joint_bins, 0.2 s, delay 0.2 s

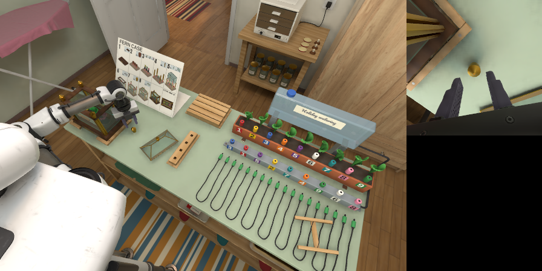R joints -76 94 89 114 -95 -90 96, 665 151 71, -1 0 -100, 73 -68 0, 38. Torso joints 607. Base. Camera 155 -369 916, 54 15 -83, 29 -96 1

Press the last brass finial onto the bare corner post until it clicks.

128 122 135 128 136 132 128 88 128 128 128 128
